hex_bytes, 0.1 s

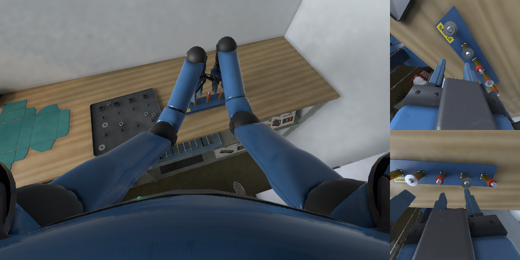R 123 615 575, 0 100 0, 86 0 52, 45. L 6 616 518, 0 100 0, 52 0 85, 45. Base. Camera 756, 0 88 47, 100 0 0

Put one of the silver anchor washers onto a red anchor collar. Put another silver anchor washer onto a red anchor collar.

7FE7FA8027FF8017ED8667FF7FC8048008007C685F800800800
